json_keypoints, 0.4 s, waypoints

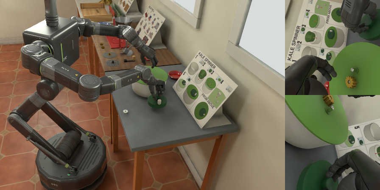R 604 37 886, 32 -11 -94, 32 95 0, 20, tips 16 23 124, 24 59 125, 6 58 125, -10 43 56, -22 42 51. L 503 213 986, 7 37 -93, -98 21 1, 41, tips 15 -18 125, 23 -74 125, 6 -74 125, -11 -40 66, -21 -39 60. Base. Camera 770 -1120 1709, -18 80 -58, 97 25 5
{"right": {"points": [566.4, 50.3, 998.6, 598.1, 18.2, 885.6, 610.8, 56.1, 885.5], "thumb": [15.5, 23.2, 124.2], "index": [23.5, 58.6, 125.2], "middle": [6.3, 57.9, 125.5], "ring": [-10.1, 42.9, 55.8], "little": [-21.8, 41.8, 50.7]}, "left": {"points": [494.8, 168.5, 1097.4, 472.9, 219.1, 986.6, 532.5, 206.4, 985.8], "thumb": [15.2, -18.4, 124.5], "index": [23.5, -74.5, 124.9], "middle": [6.0, -74.4, 125.3], "ring": [-10.5, -39.9, 66.2], "little": [-21.3, -39.2, 59.9]}, "base": [0.0, 0.0, 0.000]}

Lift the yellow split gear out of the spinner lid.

{"right": {"points": [564.1, 50.2, 986.3, 599.2, 26.1, 873.5, 606.9, 49.5, 873.6], "thumb": [16.9, 44.1, 118.5], "index": [21.8, 49.4, 121.8], "middle": [5.5, 47.3, 120.4], "ring": [-10.4, 42.8, 55.6], "little": [-21.4, 41.8, 50.6]}, "left": {"points": [503.2, 165.3, 1090.3, 481.2, 214.7, 978.9, 540.9, 203.9, 978.9], "thumb": [15.2, -19.0, 124.5], "index": [23.4, -74.5, 124.9], "middle": [6.0, -74.5, 125.4], "ring": [-9.5, -39.9, 66.1], "little": [-21.1, -39.2, 59.8]}}
